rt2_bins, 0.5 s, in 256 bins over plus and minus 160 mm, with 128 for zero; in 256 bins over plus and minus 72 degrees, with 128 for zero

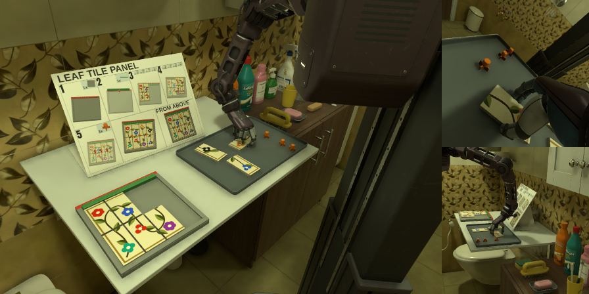R 181 -401 16, 0 0 -100, -81 59 0, 45, tips 13 10 104, 20 68 105, 6 68 105, -8 34 52, -17 33 46. Base. Camera 229 502 577, 3 -83 -55, -100 -7 5

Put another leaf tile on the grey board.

0 128 128 135 128 128 128 158 128 129 128 128 128 128 128 128 128 127 128 126 128 129 126 128 128 128
